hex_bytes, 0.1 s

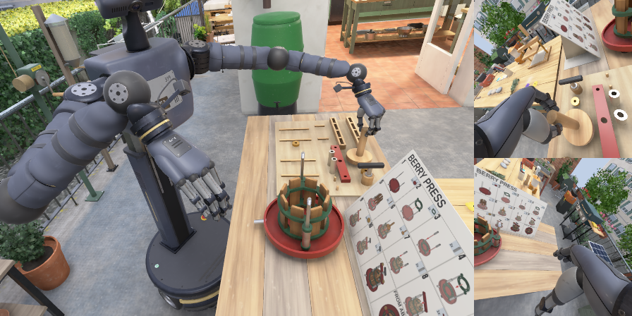R -104 359 376, 0 100 0, 81 0 -58, 96, tips 15 -12 123, 21 106 124, 4 106 125, -13 107 122, -28 104 102. L 442 590 906, 0 100 0, -42 0 91, 21, tips 15 -27 124, 24 -63 125, 7 -63 125, -10 -40 58, -21 -39 53. Base. Camera 745, -6 59 80, 100 10 0

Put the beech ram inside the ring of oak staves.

80080080080080080000080080080080080080080080080080080080080080080082B7E1707800800800EFD800800800800800800800800800800800800800800800800800800
